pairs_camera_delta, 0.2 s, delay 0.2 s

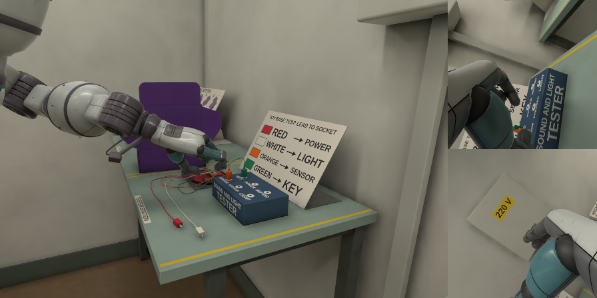R -29 -403 440, 45 -14 88, 89 12 -43, 119, tips 21 -13 152, 30 130 154, 6 130 155. L -37 55 724, 48 63 62, -86 18 48, 27, tips 25 -25 134, 25 -91 135, 9 -54 93. Camera 335, 1 -97 -25

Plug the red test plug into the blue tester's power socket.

R: position x=+1 y=+1 z=+1 rotation rx=-0.1 ry=+0.0 rz=+0.1 thumb thumb_x=+0 thumb_y=+0 thumb_z=+0 | L: position x=-36 y=+8 z=-34 rotation rx=-29.2 ry=-15.3 rz=-3.1 grip=+1 thumb thumb_x=+0 thumb_y=+0 thumb_z=+0 index index_x=+0 index_y=+0 index_z=+0 middle middle_x=+0 middle_y=+0 middle_z=+0
